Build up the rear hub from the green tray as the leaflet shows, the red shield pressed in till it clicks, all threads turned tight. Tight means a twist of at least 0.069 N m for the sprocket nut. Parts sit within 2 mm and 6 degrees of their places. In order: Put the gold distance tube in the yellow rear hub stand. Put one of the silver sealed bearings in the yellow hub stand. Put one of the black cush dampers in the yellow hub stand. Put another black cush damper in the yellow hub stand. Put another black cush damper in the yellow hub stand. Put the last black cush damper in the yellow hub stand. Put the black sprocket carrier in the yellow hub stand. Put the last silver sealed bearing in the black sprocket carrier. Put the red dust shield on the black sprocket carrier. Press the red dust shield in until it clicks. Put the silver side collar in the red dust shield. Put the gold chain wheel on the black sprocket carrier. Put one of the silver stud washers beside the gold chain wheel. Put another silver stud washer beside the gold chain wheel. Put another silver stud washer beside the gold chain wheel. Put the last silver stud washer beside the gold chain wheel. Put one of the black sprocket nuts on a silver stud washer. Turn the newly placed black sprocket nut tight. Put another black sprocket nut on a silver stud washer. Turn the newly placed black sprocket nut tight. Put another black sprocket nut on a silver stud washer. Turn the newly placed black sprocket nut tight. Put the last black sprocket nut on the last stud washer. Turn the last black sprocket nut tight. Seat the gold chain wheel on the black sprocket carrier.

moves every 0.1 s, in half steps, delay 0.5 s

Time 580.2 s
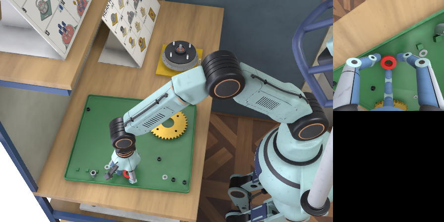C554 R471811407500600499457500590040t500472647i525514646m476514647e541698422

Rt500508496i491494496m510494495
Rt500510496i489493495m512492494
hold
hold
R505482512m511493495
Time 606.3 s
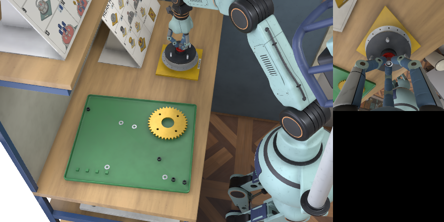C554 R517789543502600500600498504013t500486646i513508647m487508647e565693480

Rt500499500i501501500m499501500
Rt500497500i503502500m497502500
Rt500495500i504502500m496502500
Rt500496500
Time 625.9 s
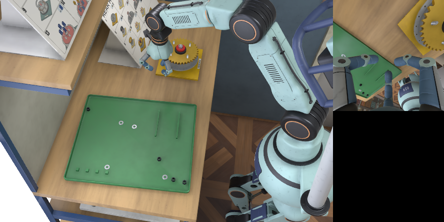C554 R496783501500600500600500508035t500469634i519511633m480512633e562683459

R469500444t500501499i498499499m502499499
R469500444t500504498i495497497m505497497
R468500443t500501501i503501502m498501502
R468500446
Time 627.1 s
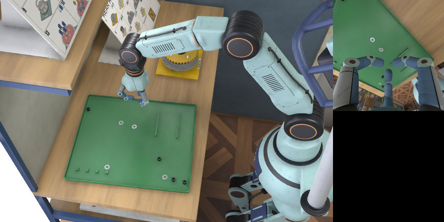C554 R476782465500600500600500508022t500481632i517509633m484509633e554685445

R497578497
R499576499
R501558499
R500534500
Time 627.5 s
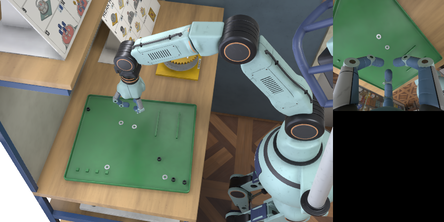C554 R473785459500600500600500508023t500481632i517510632m483510633e551687443

R501516501
hold
hold
hold
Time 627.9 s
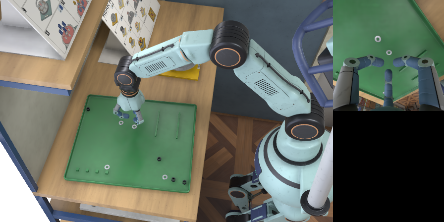C554 R472801457500600500600500508023t500481632i517510632m483510633e545693444

hold
hold
hold
R500506500
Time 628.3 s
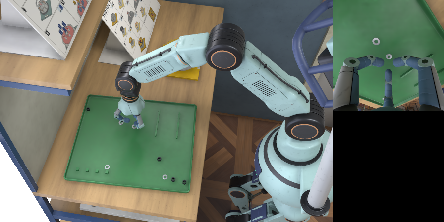C554 R473806457500600500600500508023t500481632i517510632m483510633e544695444

R500512500
R501522499
R501530499501500499500
R500534500
R500532500
R500526500
R500516500
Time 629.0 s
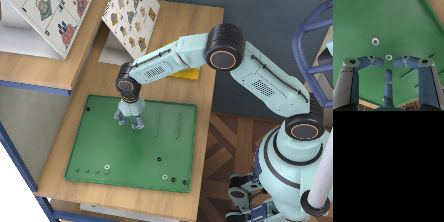C554 R473808457500600500600500508023t500481632i517510632m483510633e544695444

hold
hold
Rt500505501i496498501m504498501
hold
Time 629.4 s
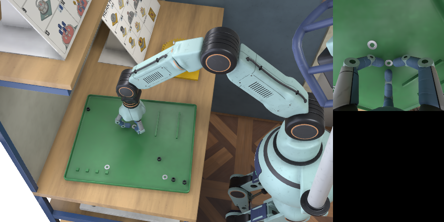C554 R473815457500600500600499508023t500481632i517510632m483510633e541699445

hold
Rt500504500i496498500m504498500
Rt500504500i496497500m504497500
Rt500499500i499500500m501500500
Rt500501498i497498497m503498497
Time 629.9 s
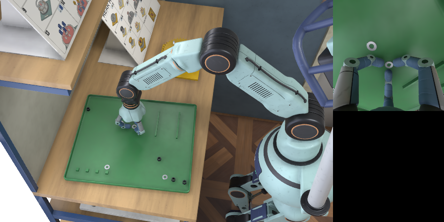C554 R473816457500600500600500508021t500482632i517510632m484509632e540699445

Rt500502497i495497496m505497496
hold
hold
R506486510
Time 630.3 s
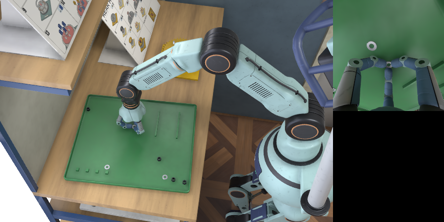C554 R473815457500600500600500508012t500486633i513508633m488507633e540699445

R514464522
R529430541m505498497
R542406559
R555408577
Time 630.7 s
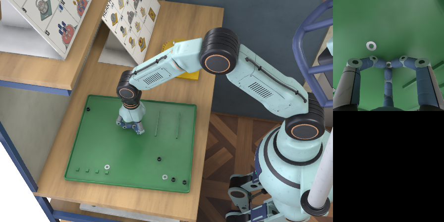C554 R473816457500600500600500508013t500486632i513507632m488507632e540699445

R567426591
R570452601
R572480602
R570496598
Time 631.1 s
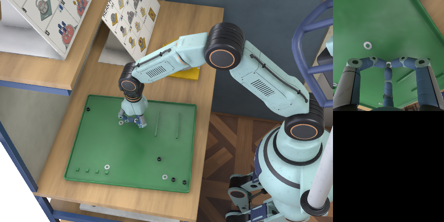C554 R476807463500600500600500508013t500486632i513507632m488507632e545694446

R570500601
R572500602
R572500599
R570500598
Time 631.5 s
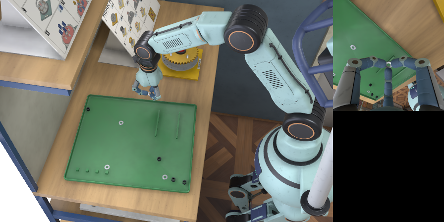C554 R490791482500600500600500508013t500486632i513507632m488507632e558684452

R567500593
R557500583
R547500568
R531500544
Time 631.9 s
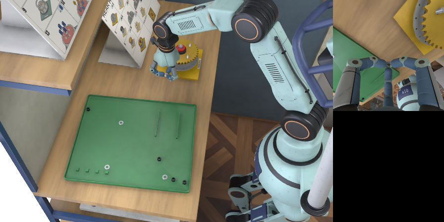C554 R505791505500600500600500508013t500486632i513507632m488507632e564682460

R520500528
R508502512
R503502503
R500508500
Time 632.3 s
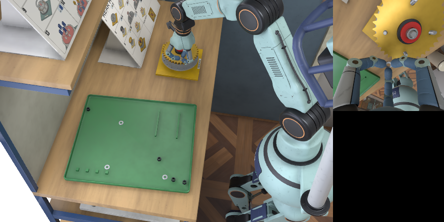C554 R519790526500600500600500508013t500486632i513507632m488507632e569683469

R500514500
hold
hold
hold
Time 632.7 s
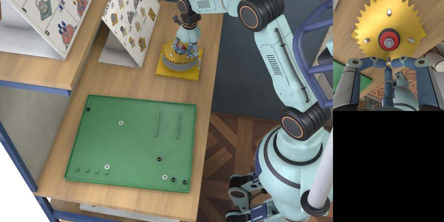C554 R524791533500600500600500508013t500486632i513507632m488507632e570685473

hold
hold
hold
hold
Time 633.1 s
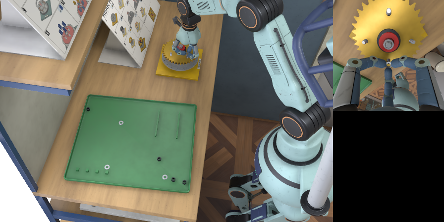C554 R524793533501600500600499508013t500486632i513507632m488507632e569685473

R500502500
R500502500499500499500
R500502500
R501502501499500499500
R501506501
R500508500
R499514499
R500518500
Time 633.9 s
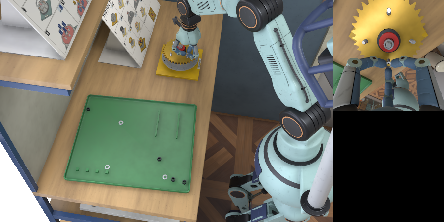C554 R524793533501600500600499508013t500486632i513507632m488507632e569685474

R500514500
R499508501
R500504500
R500502500
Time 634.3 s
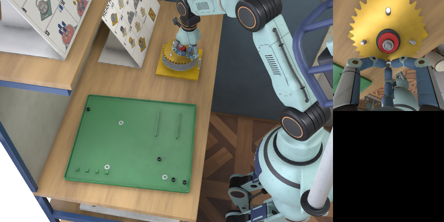C554 R524794533502600500600498508013t500486632i513507632m488507632e569686474

hold
hold
Rt500502500i497498498m504499498
Rt500501500i499499499m501499499
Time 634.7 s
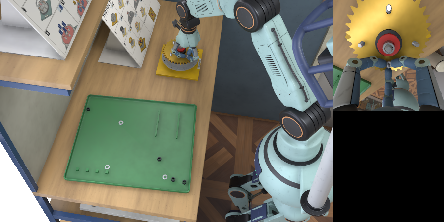C554 R524797533502600500600498508013t500486632i513507632m488507632e568687475

Rt500499500i501501500m499501500
Rt500496499i503502500m497501500
Rm496502500
Rt500497500i503502500
hold
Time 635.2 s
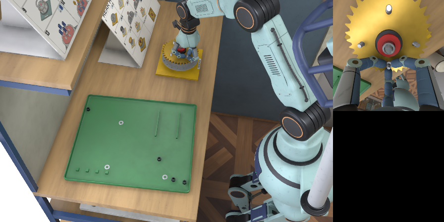C554 R524797533502600500600498508013t500486632i513507632m488507632e568687475

Rt500499501m499501500
hold
hold
hold
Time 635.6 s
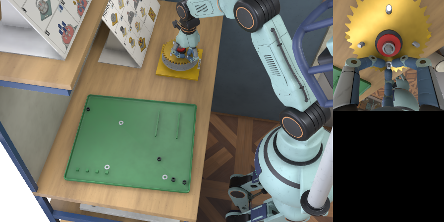C554 R524797533502600500600498508017t500483632i515508632m486508632e568687475

hold
R500484500
R497468497
R488468487
R475480472
R457490455
R440496438
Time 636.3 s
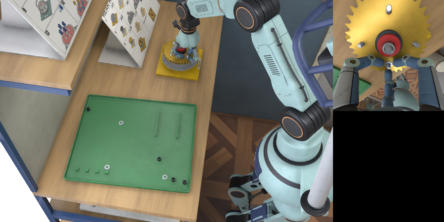C554 R524797533502600500600498508022t500481633i516510632m484509632e568687475

R425500422
R418500413
R416500408
R418500410500500503500
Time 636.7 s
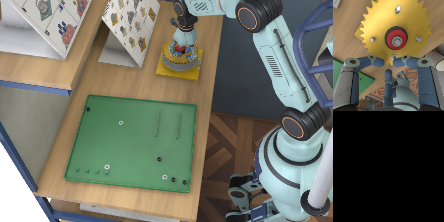C554 R520791529501600500600499508022t500481633i516510632m484509632e568685472

R415500410
R415500410
R414500408
R415500410
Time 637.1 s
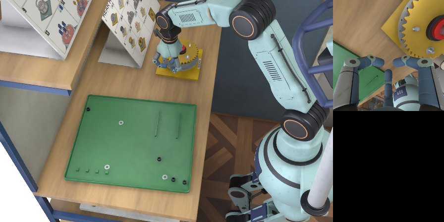C554 R504791511502600500600498508022t500481633i516510632m484509632e563685465

R416500411500500503500
R419500414
R428500425
R444504440
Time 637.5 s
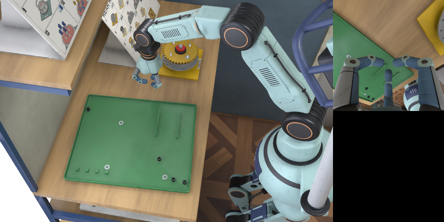C554 R485790490501600500600499508022t500481633i516510632m484509632e556687457

R460516458
R476534476
R488552489
R496564498
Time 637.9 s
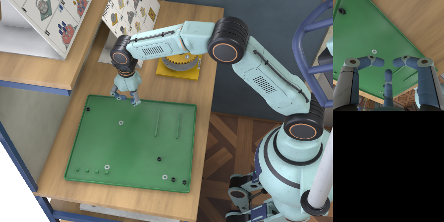C554 R468790470500600500600500508022t500481633i516510632m484509632e546694450

R500552500
R500532500
R501516499
hold
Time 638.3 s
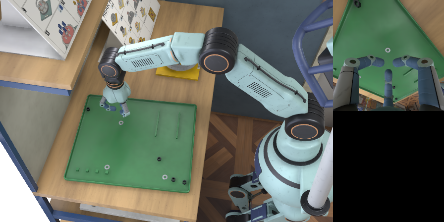C554 R460796462500600500600500508022t500481633i516510632m484509632e540700446

hold
hold
hold
hold
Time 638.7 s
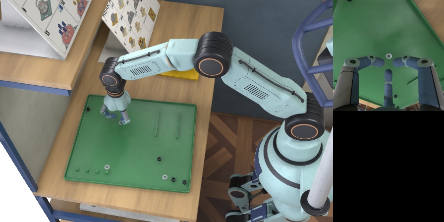C554 R460806462500600500600500508022t500481633i516510632m484509632e537705447

hold
R499504501
R500512503
R500522503
R500530500
R500534500
R500534500
R500524500
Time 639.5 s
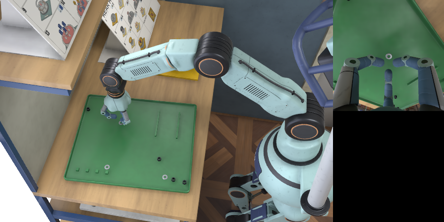C554 R460806462500600500600500508022t500481633i516510632m484509632e537705447

R500514500
hold
Rt500499500
Rt500505500i496498500m504498500
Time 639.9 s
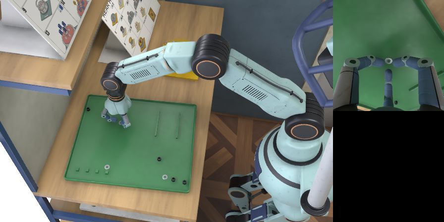C554 R460812462500600500600500508022t500481633i516510632m484509632e535708447

hold
R500502500
Rt500504500i496498500m504498500
Rt500504500i496498500m504498500
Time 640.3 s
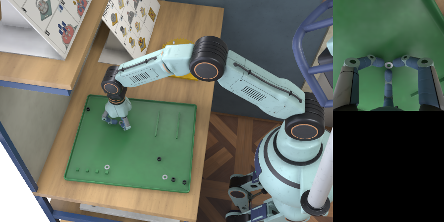C554 R460815462500600500600500508021t500481632i516510632m484509632e534709447

Rt500499500i499499500m501500500
Rt500501498i497498497m503498497
Rt500502497i496497496m504497496
Ri496498497
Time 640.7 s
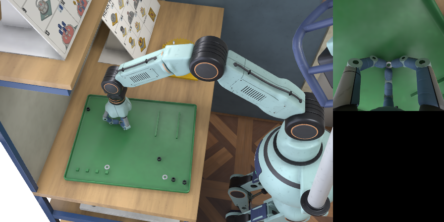C554 R460816462500600500600500508013t500486632i513508632m487507632e534709447

hold
hold
R508484512500498500500
R518462527500496500500
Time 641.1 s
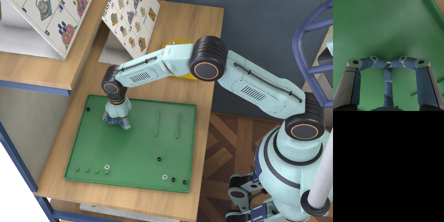C554 R460815462500600500600500508013t500486632i513507632m487507632e534709447

R534432550500492500500
R548408572500488500500
R562406595500484500500
R570424606500480500500
R574454611500476500500
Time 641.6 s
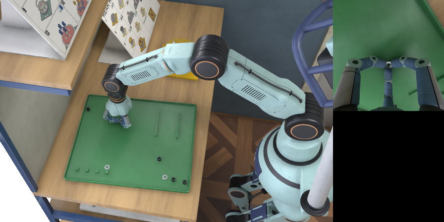C554 R461813464500600500600500509013t500486632i513507632m487507632e535708448

R575482612500472500500
R575496612501470499500
R572500612501470499500
R574502611500474500500
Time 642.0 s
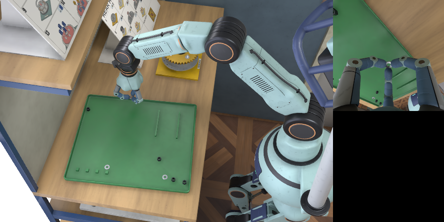C554 R472795481499600500598501520013t500486632i513507632m487507632e545696453

R573500609500478500500
R566500599501482499500
R552502580501486499500
R536500556501490499500
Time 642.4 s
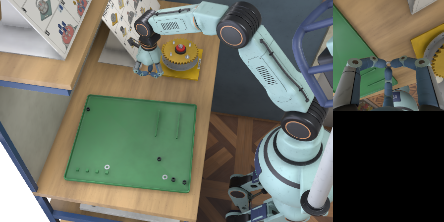C554 R488791507499600500592501540013t500486632i513507632m487507632e554691463

R522500534
R509500513
R503502503
R500508500
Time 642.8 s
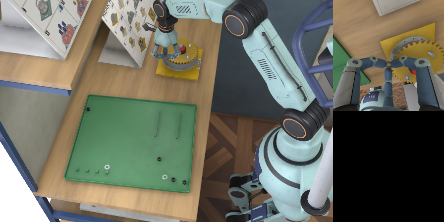C554 R503791530499600500584501554013t500486632i513507632m487507632e560692473

R500514500
R500510500500498500500
hold
hold
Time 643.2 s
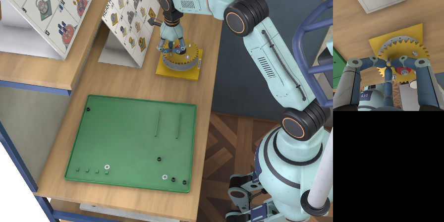C554 R507791537499600500582501557013t500486632i513507632m487507632e562694478

hold
hold
hold
hold
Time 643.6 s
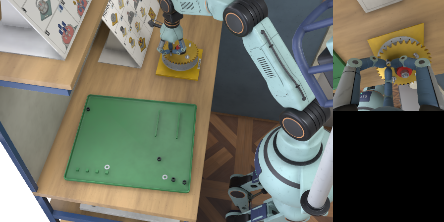C554 R507793537499600500582501557013t500486632i513507632m487507632e561694478

R499500499
R499502499
R500502497
R500502497
R499504499
R499508499
R500512500
R500516500
R500516500
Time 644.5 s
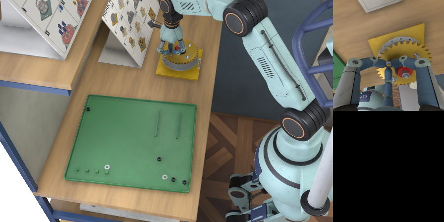C554 R507793536499600500582501557013t500486632i513507632m487507632e561694478

R500512500
hold
hold
hold
